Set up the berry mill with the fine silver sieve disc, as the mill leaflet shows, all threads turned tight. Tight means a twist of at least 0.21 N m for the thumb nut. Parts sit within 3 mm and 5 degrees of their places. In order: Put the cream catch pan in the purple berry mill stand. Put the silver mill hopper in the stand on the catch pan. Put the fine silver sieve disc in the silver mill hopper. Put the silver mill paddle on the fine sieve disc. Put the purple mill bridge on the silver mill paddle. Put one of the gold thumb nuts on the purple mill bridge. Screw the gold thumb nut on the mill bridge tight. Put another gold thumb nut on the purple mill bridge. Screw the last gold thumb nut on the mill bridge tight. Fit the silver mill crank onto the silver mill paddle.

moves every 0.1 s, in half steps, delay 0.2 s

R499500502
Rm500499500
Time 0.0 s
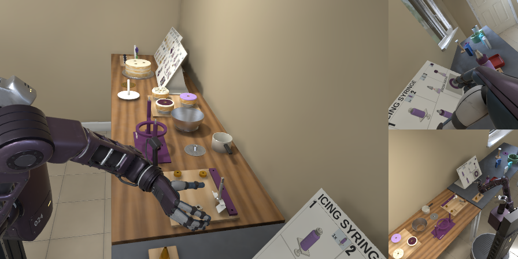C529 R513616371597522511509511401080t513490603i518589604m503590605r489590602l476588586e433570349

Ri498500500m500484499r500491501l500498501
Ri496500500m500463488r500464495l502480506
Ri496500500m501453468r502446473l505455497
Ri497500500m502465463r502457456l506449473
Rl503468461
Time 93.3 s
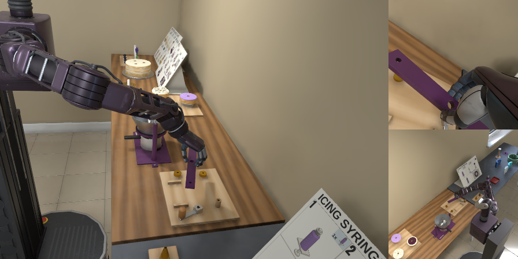C529 R510641444501600500600499496023t512521605i517556606m503557605r489557602l477553592e443567402

R497526501e499530497
R497518501e496524499
R497506501
hold
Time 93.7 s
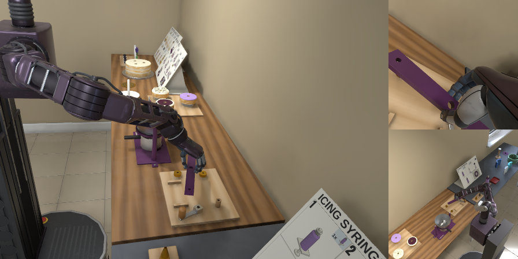C529 R510647444501600500600499496023t512521605i517556606m503557605r489557602l477553592e443573402

hold
hold
hold
R493470510500498500500
R487438523500494500500
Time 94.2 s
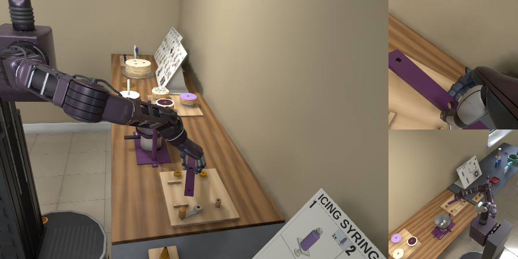C529 R510648444501600500600499496023t512521605i517556606m503557605r489557602l477553592e443575401

R481418536500492500500
R474412542498492499500
R471414552497492501500e498456506
R467420559499492502500e502454513
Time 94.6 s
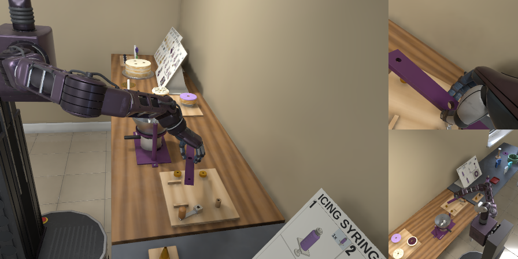C529 R508637449501600500600499499023t512521605i517556606m503557605r489557602l477553592e442570400

R462428568499492502500e508462521
R459434573500492500500e511464526
R457444577500492500500e514462536
R456450583499492502500
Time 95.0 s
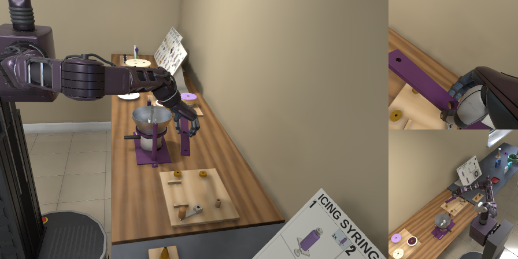C529 R501620461500600499600500505023t512521605i517556606m503557605r489557602l477553592e442561403

R453460586499492502500
R452470588500492500500e518460558
R450478589500492500500e515452567
R449484591500492500500e514458576
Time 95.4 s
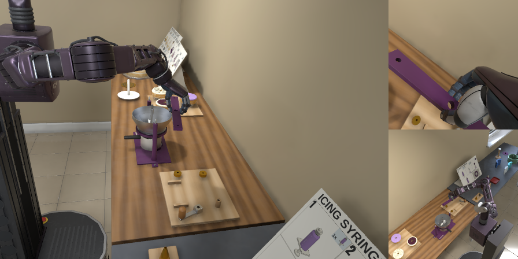C529 R492610478500600499599500511023t512521605i517556606m503557605r489557602l477553592e446554412

R448496593499492502500e511460581
R449504591499492502500e510468585
R450516587500492500500e512488583
R453528586500490500500e515504582
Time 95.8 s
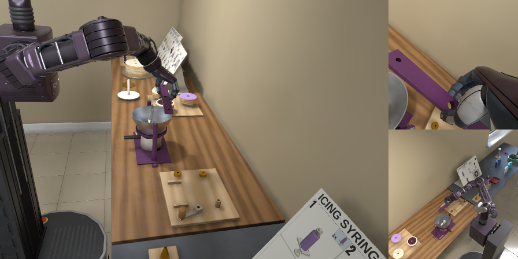C529 R481607497500600499599500517023t512521605i517556606m503557605r489557602l477553592e449544429

R457544579500490500500
R462558568500492500500
R473562546
R485554522500496500500
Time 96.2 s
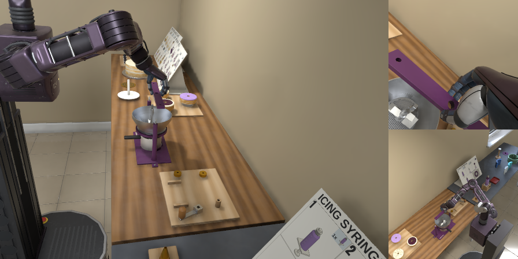C529 R473611514500600498597501523023t512521605i517556606m503557605r489557602l477553592e452544447

R491532508
hold
R498498499
hold
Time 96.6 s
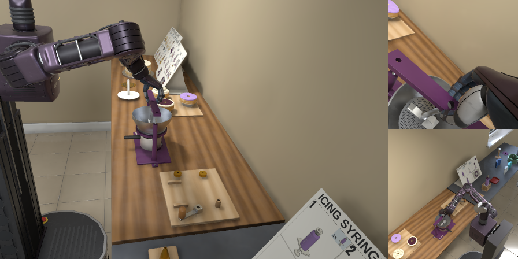C529 R468624522499600498596501526023t512521605i517556606m503557605r489557602l477553592e455552455

hold
hold
R498504499502504501500
R498510499503506499500
R497512501
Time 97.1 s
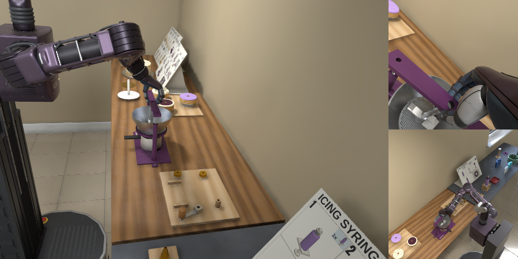C529 R468624522500600498596501526023t512521605i517556606m503557605r489557602l477553592e455552455

R497512501500502500500i500490497m500496498r500500501e500502508
R497512501
R497512501
R497516501r500497499
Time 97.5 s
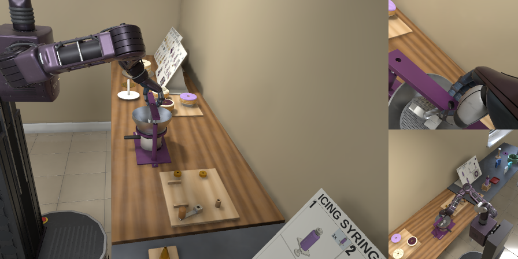C529 R468627522500600499597501523023t512521605i518556606m503557605r489558602l477553592e455553456

R497518501
R497520501
R497520501
hold
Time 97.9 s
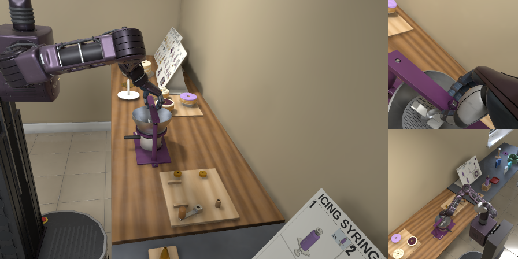C529 R468631522499600499597501523023t512521605i518556606m503557604r489557603l477553592e456556457

R497502501
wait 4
R496500499
hold
R498500499
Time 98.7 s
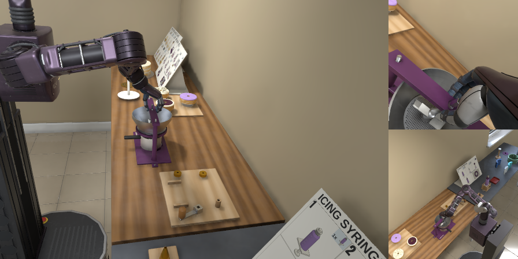C529 R468633522500600499597501523023t512521605i518556605m503557604r489557603l477553592e456558457

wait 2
Rt501508499i500495499m500498500r500499500
Rt500501500i500500501m500500501r500500501
Rt500498500i500502500m500502500r500502500l500502500
Rt500496500i500504500m500504500r500504500l500505500
Rt500494499i500508499m500508499r500508499l500511500
Rm500505500r500506499l500511500
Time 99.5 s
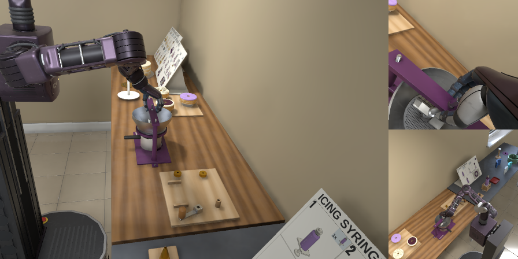C529 R468633522500600499597501523027t512518605i518558606m503558605r489558603l477554592e456558457

R497500501t500498500i500504500
hold
R497488501
R497466501
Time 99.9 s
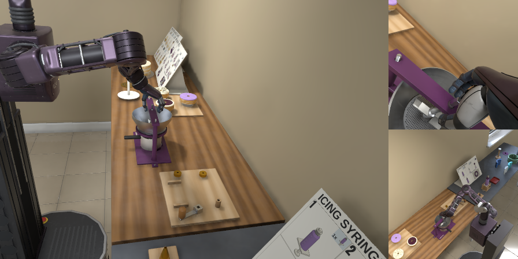C529 R468634521500600499597501523038t512514604i518565605m503564605r489565602l476566592e456558457

R497448501i500499500
R497440501e486454490
R497452501e490466493
R497476501e495484496
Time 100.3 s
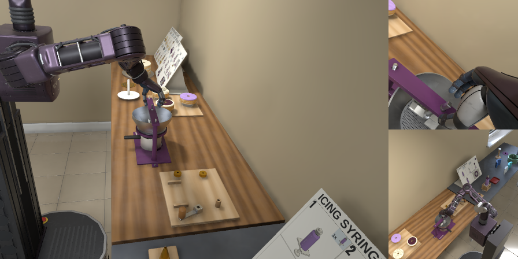C529 R468627521500600499597501523037t512514605i518565606m503564605r489565602l476566592e455554455

R499494502
hold
hold
Ri500501500
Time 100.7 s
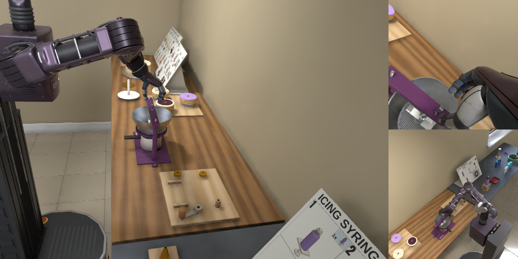C529 R468621522500600499597501523037t512514605i518564606m503564605r489565602l476566592e454549455

Rt500495501i500508501m500504501r501495499l501499500
Rt500486501i501515501m501513502r501479489l503487497
Rt501479499i502520499m502520501r502471472l505470484
Rt501481497i502517497m502521499r502476459l505470469
Rr502490466l505483462
Rt500494499i500505499r501498485l502495475
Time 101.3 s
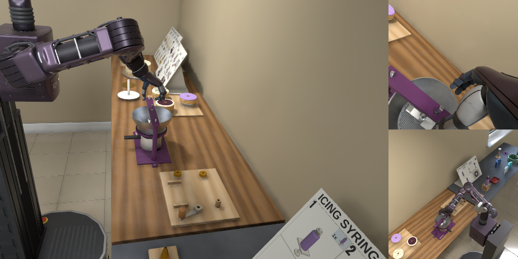C529 R468621522500600499597501523063t512501606i519579607m504576607r490544590l478550588e454549455

Rl500500489
Rr500500498l500500497
Rr500500498
R498496499500498500500t500510501i500495501m500493500r500500497
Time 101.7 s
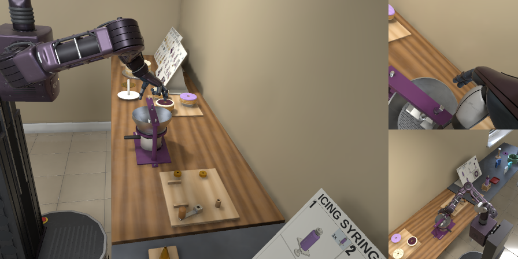C529 R468621522500600499597501523080t513489603i520590604m505589605r492533558l483533551e454549455

R503476497498492508500t500517501i500488501m500487500
R508454494495484515500i500487501m500487500
R512446489496478520500t500513500i500488500m500488500
R515450486498472520500t500506500i500489500m500489500
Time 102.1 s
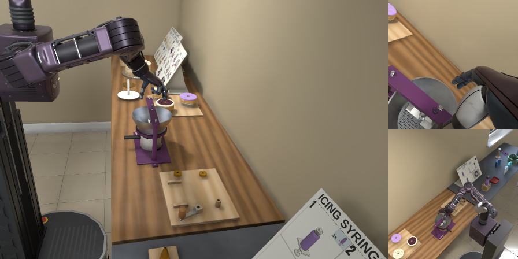C529 R468619521497600499597503526072t513498604i520583605m505583605r492533556l482533550e454548453

R520458481500470519500t500505500i500496500m500495500
R524470478503468518500i500496500m500496500
R528486471505466516500t500509500i500497500m500497500l500500499
R534502464509468513500t500501500i500497500m500498500l500501500
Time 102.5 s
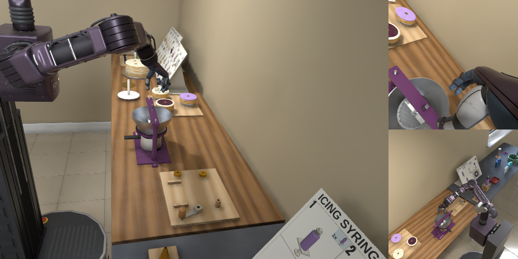C529 R471610519485599495590515541048t513509604i520570605m505570605r492533555l482533550e453546443

R541524456510468507500t500510499i500495499m500495499r500501499l500500499
R544546447512468502500t500497500i500500499m500500501r500501500l500500501e502554440
R541562442512472495500i500501500m500501500
R539570441511478493500
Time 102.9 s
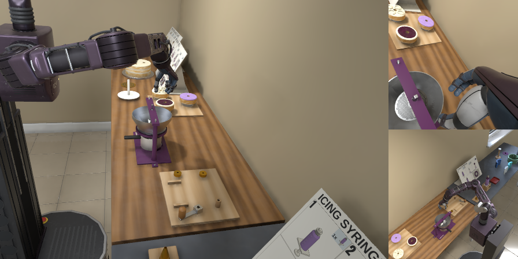C529 R478608511475597495575522562040t513514604i520567605m505567605r492533555l482533550e454554432

R535576442509482490500m500501500
R533580441508486488500
R528580444504490487500
R524582443502490486500e487544467
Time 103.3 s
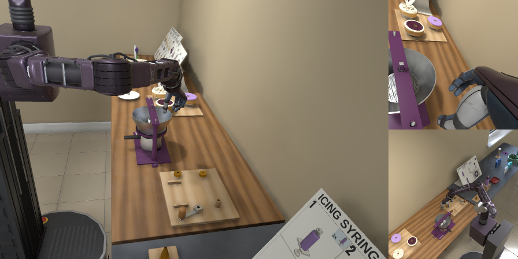C529 R488624497480598500561513578042t513512604i520567605m505567605r492534555l482533551e453568420

R522582444502492488500
R521582444500494487500
R520584443500494485500
R517584446498494485500
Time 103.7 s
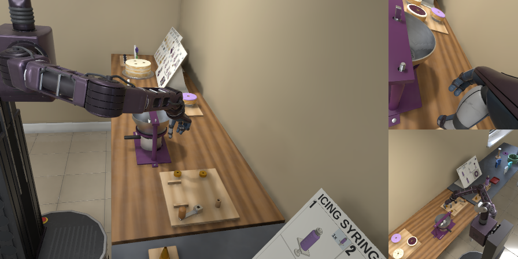C529 R494642484489599502556505583043t513512604i520567605m505567605r492534555l482533551e450578412

R512570455497496489500
R508554467499498491500
R503530482
hold
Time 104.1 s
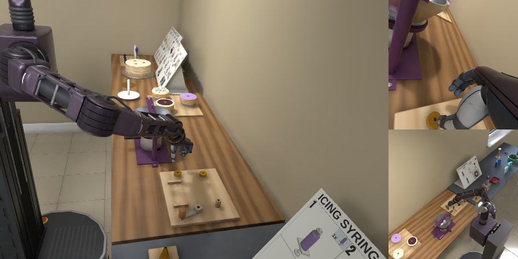C529 R499658474497600500553501585043t513512604i520567605m505567605r492534555l482533551e447589409

hold
hold
hold
hold
R499498502
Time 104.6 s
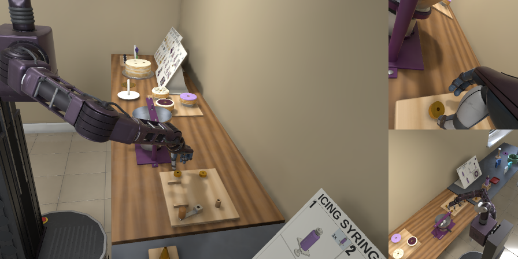C529 R499664470500600500552500585043t513512604i520567605m505567605r492534555l482533551e446591408

hold
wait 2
R496520501498500499500e504504508
R496542501498502499500
R497548501
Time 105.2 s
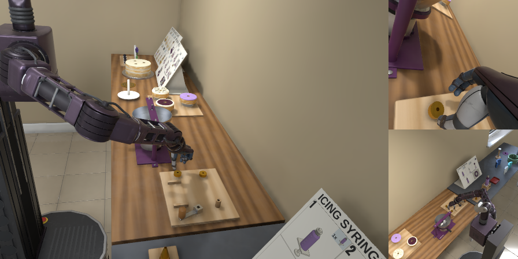C529 R500664470500600500552500585043t513512604i520567605m505567605r492534555l482533551e446591408

R497540501
R497522501
R497508501
hold
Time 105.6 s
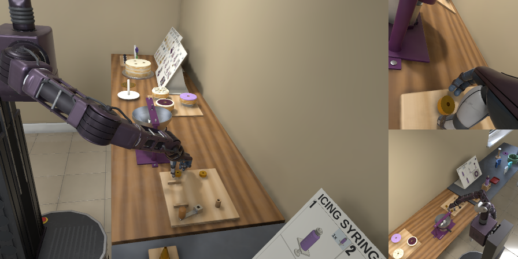C529 R499673470500600500553500585043t513512604i520567605m505567605r492534555l482533551e446595411

Rt500505500i500495500m500495500
hold
Rt500505500i500495500m500495500
Rt500504500i500495500m500495500
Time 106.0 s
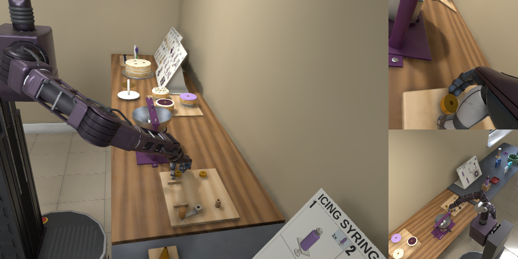C529 R499674470500600500553500585041t513513604i520566605m505566605r492534555l482533551e446596411

Rt500504500i500495500m500495500
Ri500495500m500495500
Rt500504500i500495500m500495500
Rt500504500i500495500m500495500
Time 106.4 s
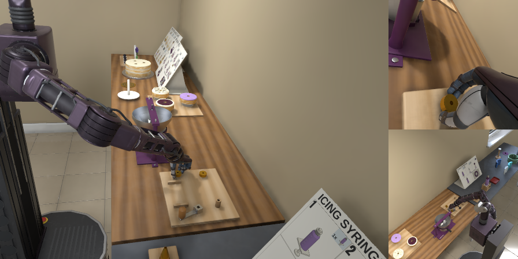C529 R499674470500600500553500585030t513518604i520560605m505560605r492534555l482533551e446596411

Rt500501500i500499500m500499500
Rt500506499i500498499m500498499l500500499
Rt501511497i499496498m500496497r499500497l500500498
Rt501513497i499495499m500494498l501500498
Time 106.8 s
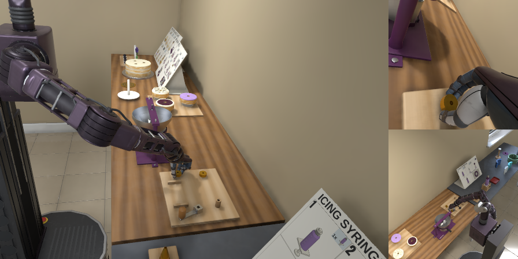C529 R499674470500600500553500585024t513519605i520556606m505556606r492534555l482533551e446596411

R497496501i499495499m500494498l501500498
R497484501t500508498r500500498l501500498
R497468501m500495498r500500498
R499454502r500500498l500500498
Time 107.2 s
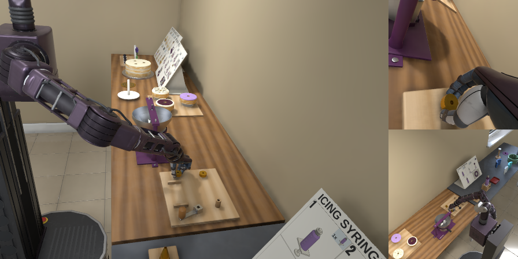C529 R499674470500600500553500585023t513521604i520556605m505556605r491534553l483533548e446596411

R497448501i500496499r500500498l500500498
R497464501
Rr500501498l500500498
hold
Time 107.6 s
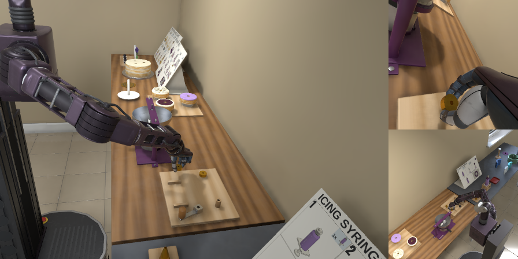C529 R499666470500600500553500585023t513520604i520555605m506556605r492534550l482533546e446591408

hold
hold
R492466512500490500500t501509498r500501499l500501499e504480499
R486434525500480500500
R480414538500472500500
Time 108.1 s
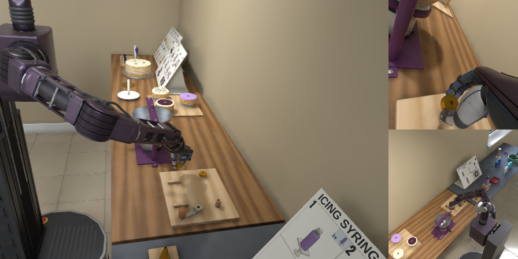C529 R499664470500600500553500585023t513520604i520555605m506556605r492535549l482533544e446591408

R475408547499468502500t501511498i499495499m499495499r500501499l500501499
R472410558499468502500t501512497m499494498
R467414567500466500500t502513497
R462424574500466500500i499494498e521466534
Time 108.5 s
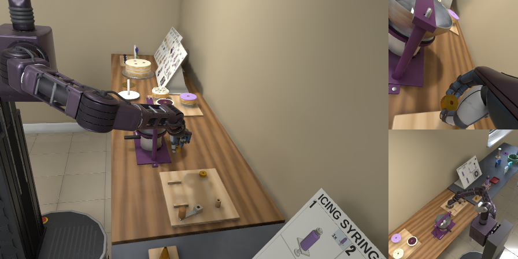C529 R496648477500600500536500593023t513520604i520555605m506556605r492536548l482534543e447584408

R459434577499468502500t501512497e524468543
R457442585499468502500t500510498i499495498e524478551
R456448589501468503500t500508498i499496499m500496498
R453458592501468503500
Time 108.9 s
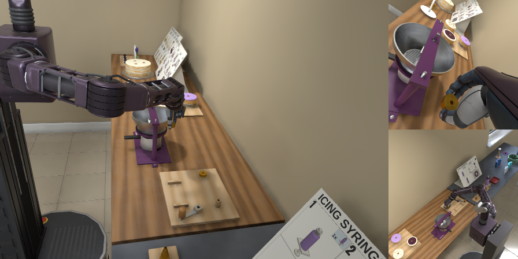C529 R488631492500600499512501599022t513521604i520555605m505556605r492536547l481535543e451577415

R452466594500468500500m500496499e521484574
R452474596500468500500e519486581
R452480596500468500500e514494584
R451488598500468500500e510504591
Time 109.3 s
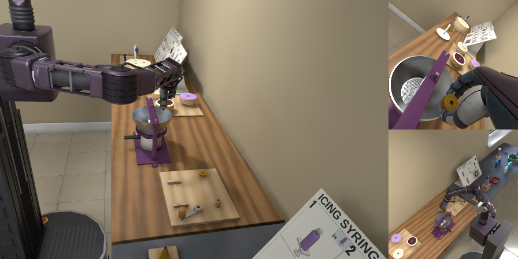C529 R480623509499600499491500600023t513520604i520556605m505556605r492536547l481535543e457573430

R450494600502468501500e505506600
R448504599501468503500t500510498i500495499m500494498
R453516590500470500500t500512498i500494499
R465532565500478500500
